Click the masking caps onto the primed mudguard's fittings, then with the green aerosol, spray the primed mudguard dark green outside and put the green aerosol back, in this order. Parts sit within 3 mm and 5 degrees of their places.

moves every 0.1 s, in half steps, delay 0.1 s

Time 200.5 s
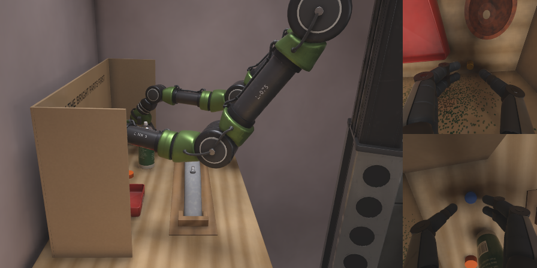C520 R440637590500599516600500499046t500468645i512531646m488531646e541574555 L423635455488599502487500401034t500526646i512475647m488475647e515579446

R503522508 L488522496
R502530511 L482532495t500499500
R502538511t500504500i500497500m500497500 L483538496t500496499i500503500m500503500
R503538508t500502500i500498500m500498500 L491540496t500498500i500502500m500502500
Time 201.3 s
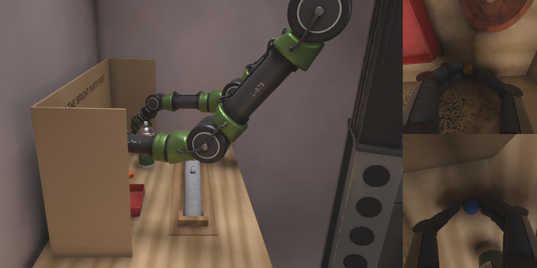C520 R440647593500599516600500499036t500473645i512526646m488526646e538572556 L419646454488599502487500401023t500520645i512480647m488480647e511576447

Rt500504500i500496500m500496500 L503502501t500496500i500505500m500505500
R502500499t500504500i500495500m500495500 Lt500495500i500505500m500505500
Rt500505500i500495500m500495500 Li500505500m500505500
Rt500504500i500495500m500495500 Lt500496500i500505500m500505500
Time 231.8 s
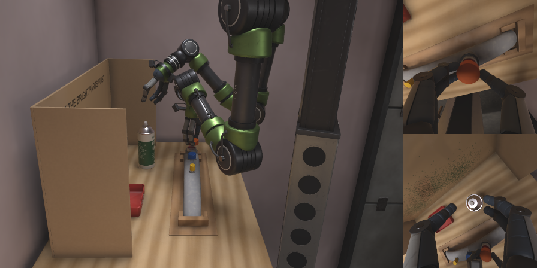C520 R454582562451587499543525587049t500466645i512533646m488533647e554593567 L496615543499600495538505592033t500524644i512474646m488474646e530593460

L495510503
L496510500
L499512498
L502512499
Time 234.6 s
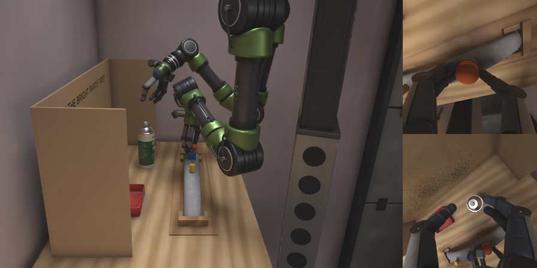C520 R452581563451587499544525586049t500466645i512533646m488533647e552592567 L496622544498600495538505592038t500525643i512471647m488470647e531593459

R490484504498504501500 Lt500507501i500495500m500495500
R496488500 L502494499t500507502i500494500m500495500
L502486499t500506501i500497500m500498500
L500472500500502500500t500504501
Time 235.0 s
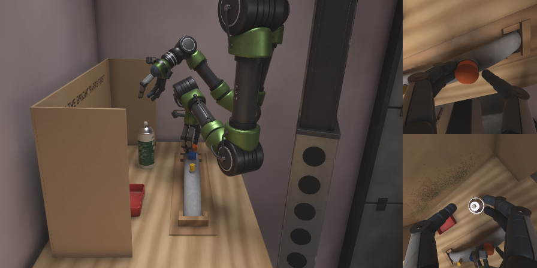C520 R451579563451587499545526585049t500466645i512533646m488533647e550592568 L496621544498600495538505592050t500532645i512465646m488465647e531593459

L498456501i500501500m500501500
L494440502504506502500
L487430499508510505500t500502500i500500501m500499500
L475430494515520509500t500510500i500491500m500491500
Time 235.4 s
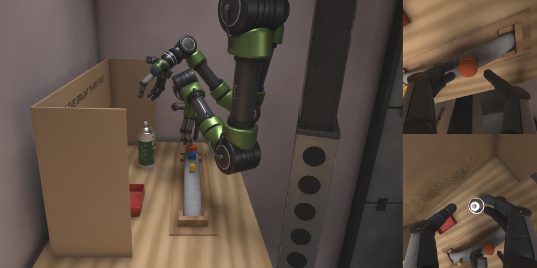C520 R451579563451587499545526585049t500466645i512533646m488533647e550592568 L495612544497600498541503591052t500535645i512466647m488466647e529593463

R502500499 L463436490523530514500t500517500i500483500m500483500
L451452486531540519500t500515500
L443470484536548523500
L437492483540552527500
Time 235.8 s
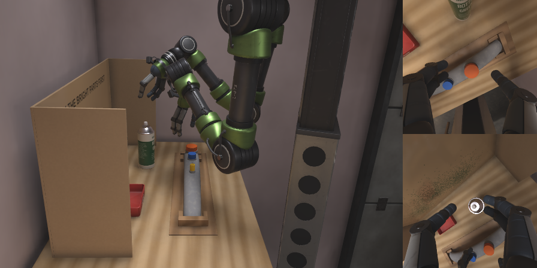C520 R451579563451587499545526585049t500466645i512533646m488533647e550592568 L486602543489598516560494580084t500551646i512450647m488450647e528593462

L437508483546552528500
R502498499 L442522482550546527500
L447530484553540528500
L452534483556534529500
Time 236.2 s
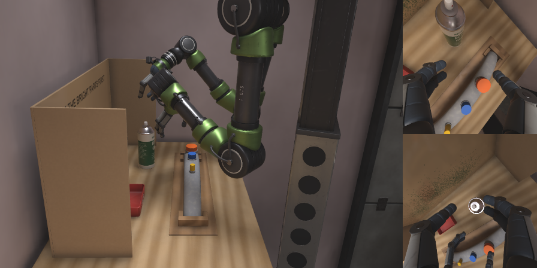C520 R451579563451587499545526585049t500466645i512533646m488533647e550592568 L475605541484586548582485555086t500552645i512449647m488449647e534593457

L456536483557528530500
L458536479560522531500
L462534477562514534500
L462530474561508537500
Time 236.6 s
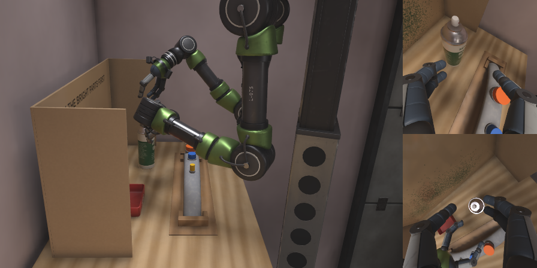C520 R451579563451587499545526585049t500466645i512533646m488533647e550592568 L467611538480560578592483536086t500552645i512449647m488449647e541592455

L464526473560504538500
L468520475555502539500
L472516478549502536500
L478516483538500530500
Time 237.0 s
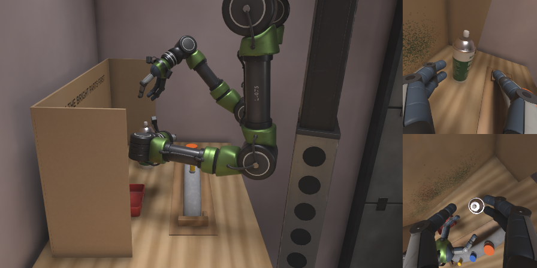C520 R451579563451587499545526585049t500466645i512533646m488533647e550592568 L461614534473525593595492530086t500552645i512449647m488449647e542592457

L481518493529500524500
L487522501520500516500
L493524507511500510500
L496524509504500507500
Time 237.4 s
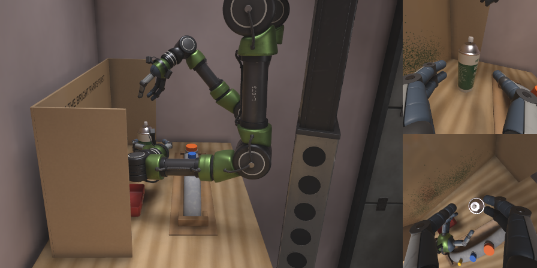C520 R451579563451587499545526585049t500466645i512533646m488533647e550592568 L458618534471507596596499529086t500552645i512449647m488449647e539593458

L498520508
L499514506
L501506502
hold
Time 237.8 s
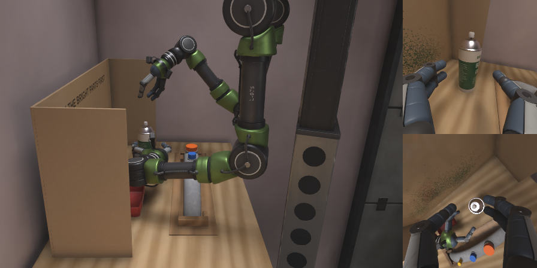C520 R451579563451587499545526585049t500466645i512533646m488533647e550592568 L457621535471506596596500529086t500552645i512449647m488449647e537593458

hold
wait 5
L500502507m500501500
L496506519
L490514537
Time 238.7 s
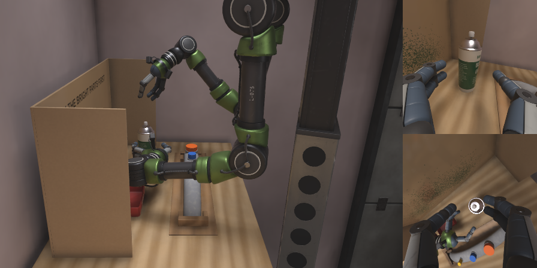C520 R451579563451587499545526585049t500466645i512533646m488533647e550592568 L457621536471507596596500529086t500552645i512449647m488449647e537593458

L483520556
L478526573
L473528585
L474526590
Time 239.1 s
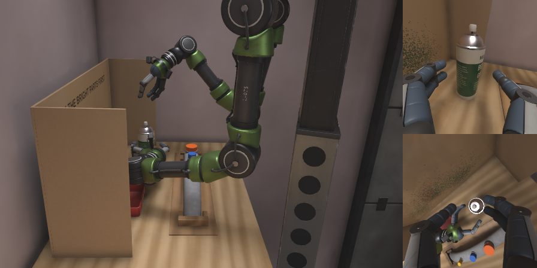C520 R451579563451587499545526585049t500466645i512533646m488533647e550592568 L453625548471506596596500529086t500552645i512449647m488450647e528593461

L474522590t500496500i500504500m500504500
L477514580500500500500t500495500i500505500m500505500
L480508569t500495500i500505500m500505500
L485504552t500495500i500505500m500505500
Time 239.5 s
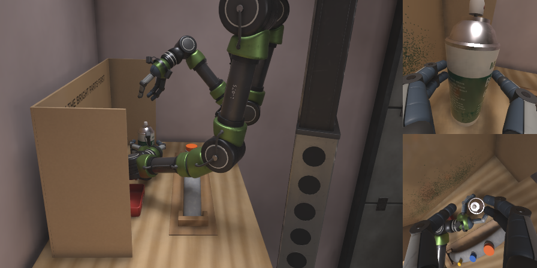C520 R451579563451587499545526585049t500466645i512533646m488533647e550592568 L449629563471506596596500529077t500548645i512453647m488454647e518592467

L492502536t500495500i500505500m500505500
L497500518t500495500i500505500m500505500
Lt500495500i500505500m500505500
Lt500495500i500505500m500505500
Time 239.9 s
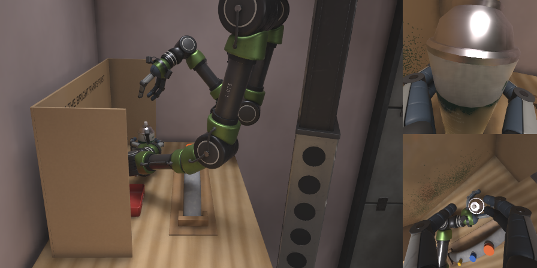C520 R451579563451587499545526585049t500466645i512533646m488533647e550592568 L447629568471506596596500529066t500542645i512459647m488459647e515591469

Lt500495500i500505500m500505500
Lt500495500i500505500m500505500
Lt500495500i500505500m500505500
Lt500495500i500505500m500505500
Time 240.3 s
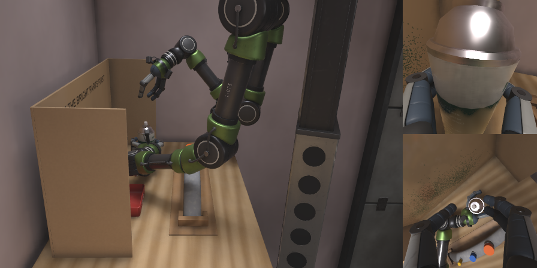C520 R451579563451587499545526585049t500466645i512533646m488533647e550592568 L447629568471506596596500529054t500536646i512465647m488465647e515591469

Lt500495500i500505500m500505500
Lt500495500i500505500m500505500
Lt500495500i500505500m500505500
Lt500495500i500505500m500505500
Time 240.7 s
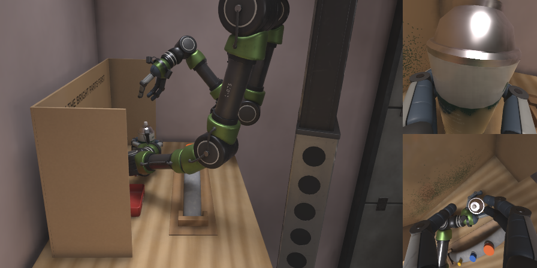C520 R451579563451587499545526585049t500466645i512533646m488533647e550592568 L447629568471506596596500529043t500530646i512470647m488471647e515591469

Lt500495500i500505500m500505500
Lt500495500i500505500m500505500
Lt500495500i500505500m500505500
Lt500495500i500505500m500505500
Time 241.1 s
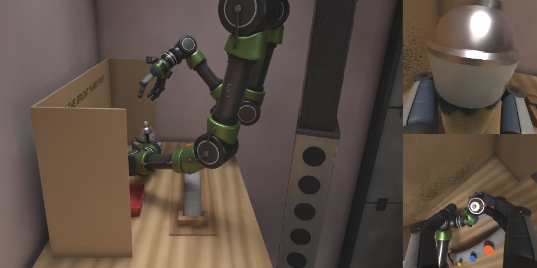C520 R451579563451587499545526585049t500466645i512533646m488533647e550592568 L447629568471506596596500529031t500524646i512476647m488477647e515591469

Lt500495500i500505500m500505500
Lt500495500i500505500m500505500
Lt500495500i500505500m500505500
Lt500495500i500505500m500505500
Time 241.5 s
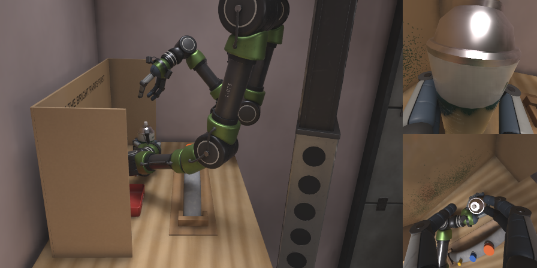C520 R451579563451587499545526585049t500466645i512533646m488533647e550592568 L447629568471506596596500529019t500518646i512482647m488482647e515591469

Lt500497499i500502499m500502499
Lt500489495i500507497m500509496
Lt500481491i500513495m500515494
Lt500479489i500515494m500516493
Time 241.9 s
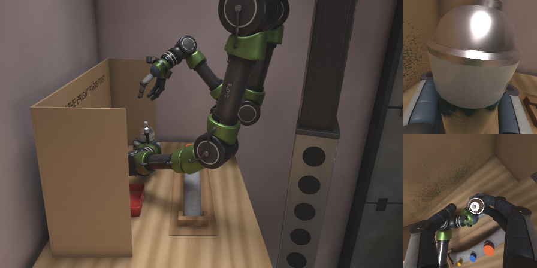C520 R451579563451587499545526585049t500466645i512533646m488533647e550592568 L447629568471506596596500529009t500513643i512487645m488487645e515591469

Lt500482491m500513495
L502498499t500484493i500510497
R496494493500498500500 L501490497i500508498m500510497
R489488486500496500500 L502480496
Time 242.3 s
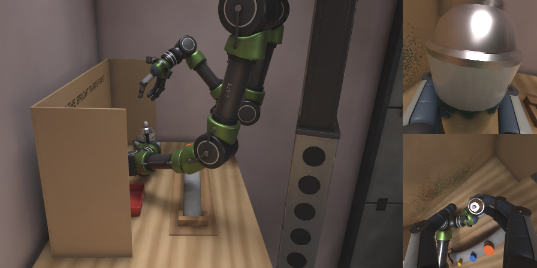C520 R450579563451587499545526585049t500466645i512533646m488533647e550592568 L447629568471506596596500529006t500512642i512489643m488489643e515591469

R474478469501488502500 L500464493
R457468454503482505500 L501450487498498501500
R441454436506476506500 L499438479494494499500
R430444423508472505500 L498432471490488499500
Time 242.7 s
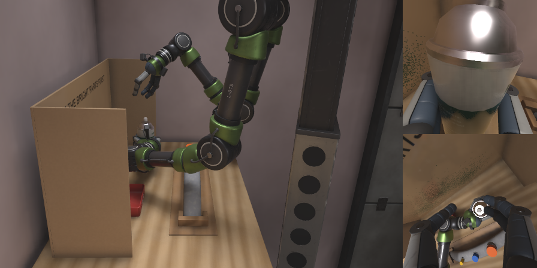C520 R443574556450586496537525589049t500466645i512533646m488533647e540590568 L447622566470507595595500530006t500512642i512489643m488489643e519592466

R432442422508472505500 L492432458485478498500
R440448431505474504500 L487438446477468498500
R456460450505482504500 L480448427472454497500
R473472465502488503500 L475456412466442495500
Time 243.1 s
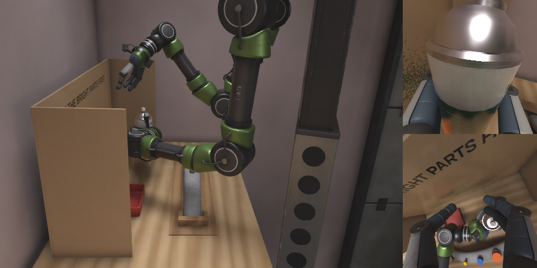C520 R431565544449586492522522595049t500466645i512533646m488533647e523584565 L444612557454519587589503546006t500512642i512489643m488489643e530593460

R488484481501494502500 L470462393467430493500
L471462379470422493500
L472460369475418494500
L475460362479418497500
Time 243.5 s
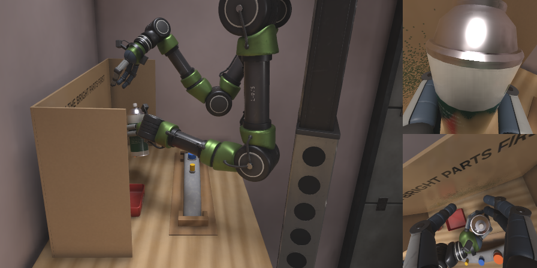C520 R430563542449585491519522596049t500466645i512533646m488533647e520583565 L438606536424536554561512578006t500512642i512489643m488489643e546591452

R501500502 L478460360486418500500
L480460359490420504500
L484460359494422509500
L487458359499426513500
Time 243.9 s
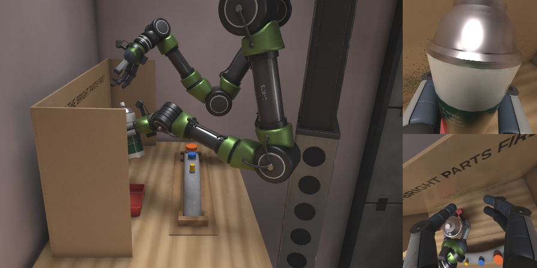C520 R429563542449585491519522596049t500466645i512533646m488533647e520583565 L433600510408537510518518597006t500512642i512489643m488489643e556588446

L490458360502428518500
L490458360502430522500
L491458359503434527500
L496458358505438530500
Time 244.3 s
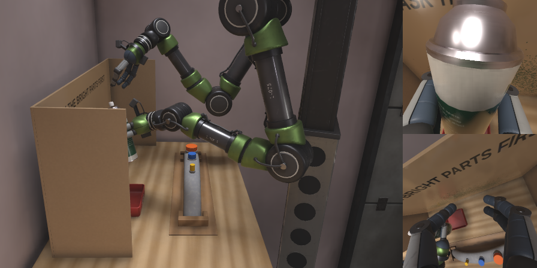C520 R429563542449585491519522596049t500466645i512533646m488533647e520583565 L430592485408526472475516596006t500512642i512489643m488489643e562586443

L498460366506446532500
L503464377505452530500
L505472395502460525500
L507478413501468521500
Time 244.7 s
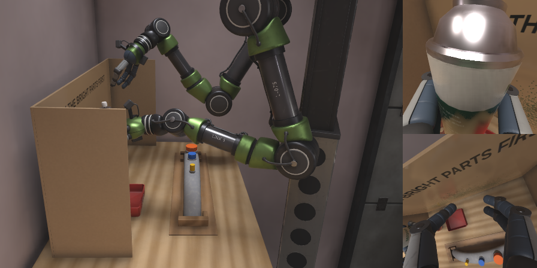C520 R429563542449585491519522596049t500466645i512533646m488533647e520583565 L430586462416512446446505584006t500512642i512489643m488489643e566585446

L507486436500478514500
L506490456501486509500
L505494478500492504500
L504498491
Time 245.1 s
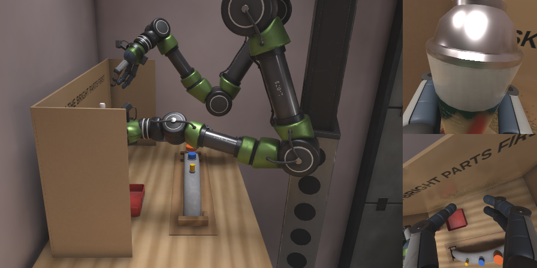C520 R429563542449585491519522596049t500466645i512533646m488533647e520583565 L430584452422506438438500578006t500512642i512489643m488489643e568584449

hold
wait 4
R504498502 L504498502
hold
hold
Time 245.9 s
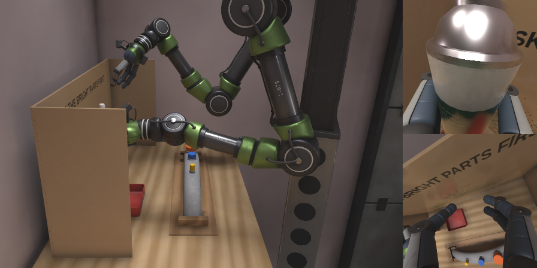C520 R429563542449585491519522596049t500466645i512533646m488533647e520583565 L430584452422506437437500578006t500512642i512489643m488489643e568584449

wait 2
B495496504
L506498501 B486488512
B475478521
B465470528
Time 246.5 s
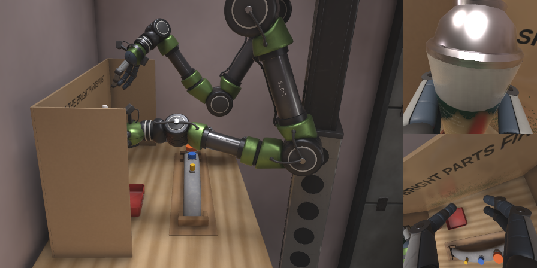C520 R433564540450586489516521596049t500466645i512533646m488533647e525583566 L437585450424507435435500576006t500512642i512489643m488489643e577584452

L517490508500500500500t500483492m500509498 B458464534
B455460537
B454459538
B456460537
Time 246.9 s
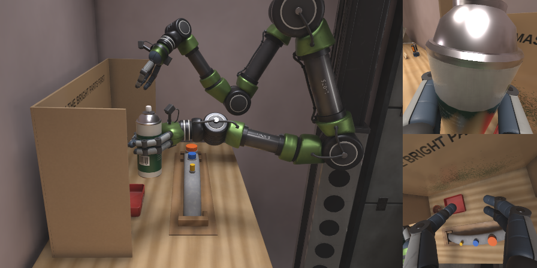C520 R456563537450585484506522597049t500466645i512533646m488533647e542583572 L470583448432506427427500568006t500512642i512489643m488488644e605584464

B461465533
B469472527
Lm500511497 B478480519
L496502498 B488489511
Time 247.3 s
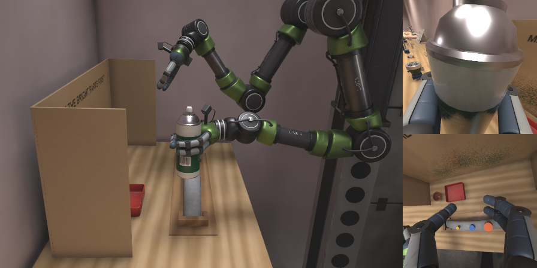C520 R471563537452585480497522598049t500466645i512533646m488533647e553583578 L492583449438506422422500562006t500512642i512489643m488488644e625584475

B494494506
B492488508
B484474516
B477462524
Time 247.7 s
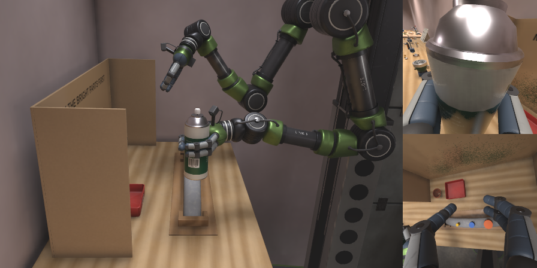C520 R472564535453586479495521598049t500466645i512533646m488533647e557583582 L496585448441507420420500560006t500512642i512489643m488488644e631585482

B472455529
L517488520500500500500 B471453529
B473457527
B480466522
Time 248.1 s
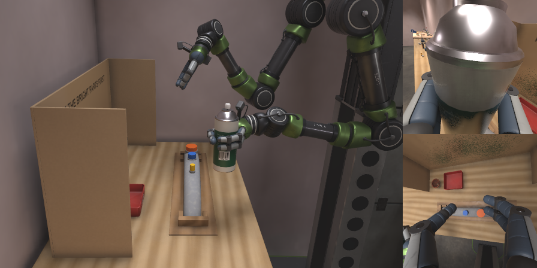C520 R489562546454585474486522597049t500466645i512533646m488533647e566583596 L520583461447506415415500553006t500512642i512489643m488488644e649584502

B488479514
hold
hold
hold
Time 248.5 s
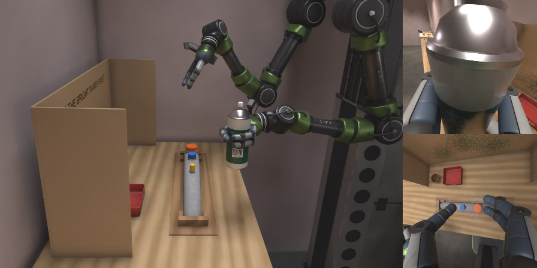C520 R491563547455585473484522596049t500466645i512533646m488533647e567583600 L523584463450506414414500550006t500512642i512489643m488488644e653585508

hold
hold
hold
hold
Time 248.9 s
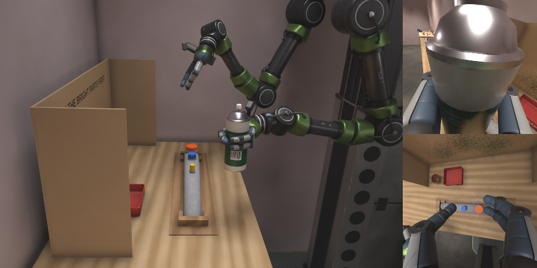C520 R491563546455585473484522596049t500466645i512533646m488533647e568583600 L524584462450507414414500550006t500512642i512489643m488488644e653584508

hold
hold
hold
hold
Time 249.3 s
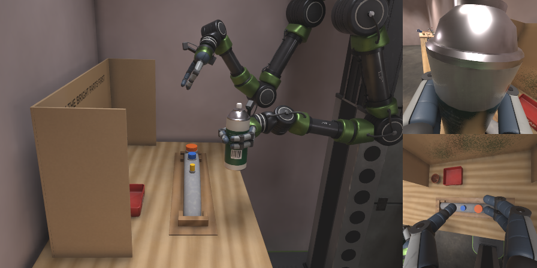C520 R490563546455585473484522596049t500466645i512533646m488533647e567583600 L523584462450507414414500550006t500512642i512489643m488488644e653585508

hold
R503504498501494502500 L506500501498498497500
R501512487505488504500 L507508496493496493500
R499526472511478507500 L510522486486492485500
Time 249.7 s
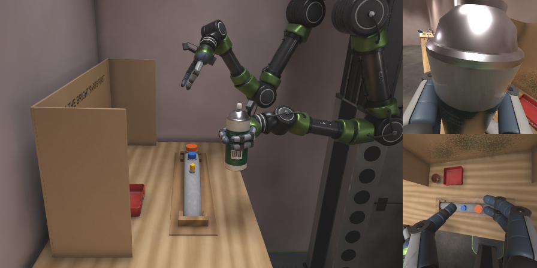C520 R491564545455585473481521596049t500466645i512533646m488533647e568583599 L524584462451506413413502550006t500512642i512489643m488488644e653585508

R498538459518470510500 L514534477481488477500
R497552443524456516500 L522548467471484466500t500484493m500512496
R496562427528444522500 L528560461464480459500
R494572416533434529500 L535572454456476450500
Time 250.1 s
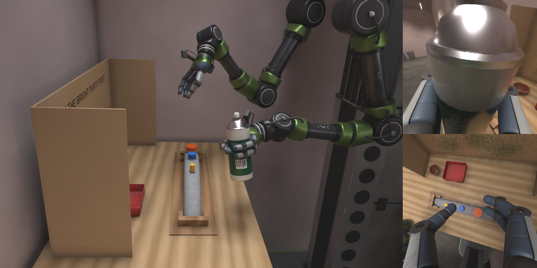C520 R489573536455585474457505590049t500466645i512533646m488533647e567581596 L527592456459499409412526540006t500512642i512489643m488489644e651585509

R494574412536428534500 L537578450453474444500
R494574412537424536500 L538578452455474443500
R495568413536422539500 L536570456459476446500
R498560418535422540500 L531556466468480454500
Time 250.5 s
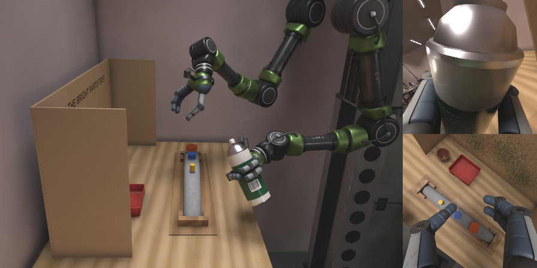C520 R487586520450581471425475561049t500466645i512533646m488533647e565578588 L533606447470483406422561514006t500512642i512489643m488489644e647587510

R500552422533422541500 L526544474475484461500
R505544429533422541500 L520530483483488473500
R506536430532420539500 L514518489489492483500
R511530434532420539500 L508508495495496492500
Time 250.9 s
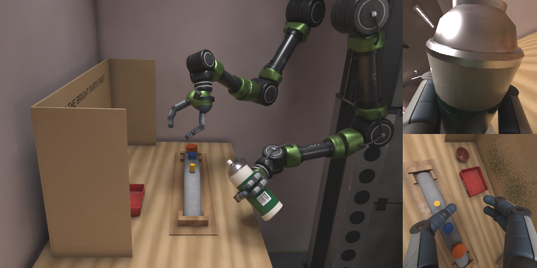C520 R487595506447576462416447513049t500466645i512533646m488533647e564575580 L536612443474475407434575498006t500512642i512489643m488489644e644588510

R512522436531420537500
R516518440531418535500
R519512443530418533500
R523506447530416533500
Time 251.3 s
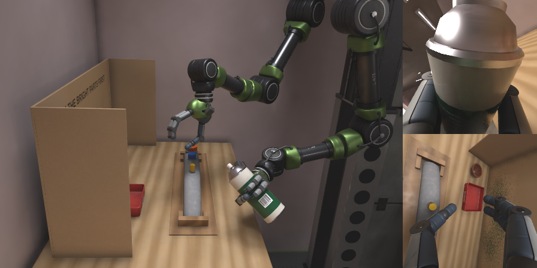C520 R489599494452573451435433463049t500466645i512533646m488533647e564571573 L537613443474475407435576497006t500512642i512489643m488489644e644588511

R528502451529416531500
R532496454530416528500
R534494457529416527500
R536488460528414525500
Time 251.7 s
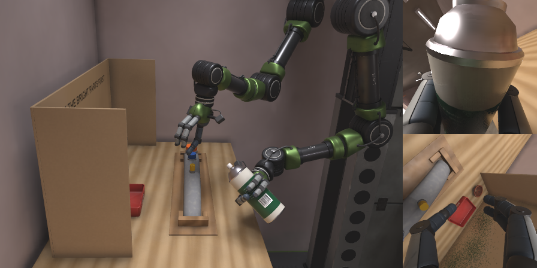C520 R494599485467576444476435427049t500466645i512533646m488533647e564567567 L537613443474475407435576497006t500512642i512489643m488489644e644588511

R539486464528412522500
R540482470528412522500
R542482473527412521500
R542478476524412520500
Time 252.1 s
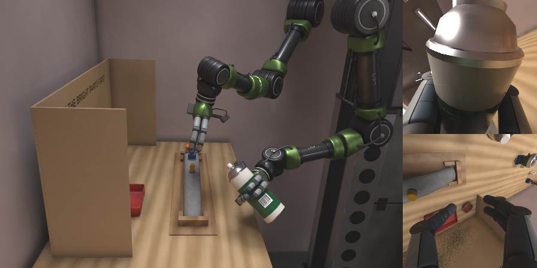C520 R500597479487582445527449418049t500466645i512533646m488533647e565563561 L537613443474475407435576497006t500512642i512489643m488489644e644588511

R543474478523412518500
R541472483523412518500
R541468486523412518500
R539468487521412518500
